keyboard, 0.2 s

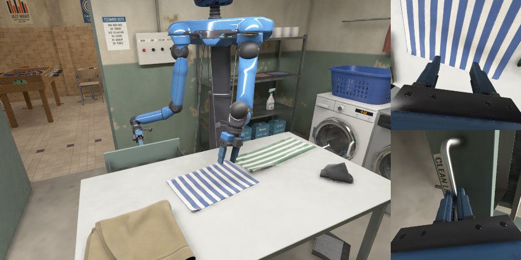R -387 717 1379, 29 67 -69, 26 -75 -61, 12. L 121 510 856, -22 97 -14, 82 26 50, 60. Base. Camera 1476, -1 39 92, 100 3 0

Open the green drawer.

R> a5 w12 x12
